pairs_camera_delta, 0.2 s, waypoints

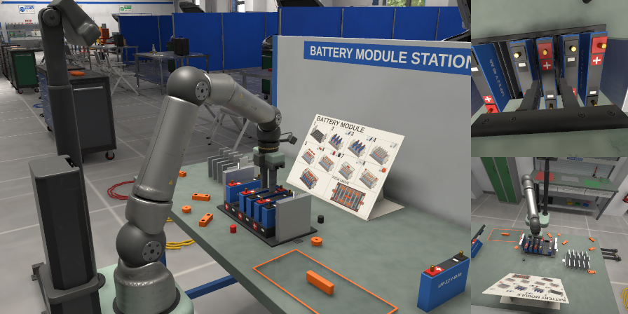R 104 94 1357, 2 95 30, 51 25 -82, 34. Base. Camera 634, -2 -95 -31

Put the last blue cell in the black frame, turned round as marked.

position x=+13 y=-32 z=-27 rotation rx=+0.1 ry=+6.2 rz=+2.0
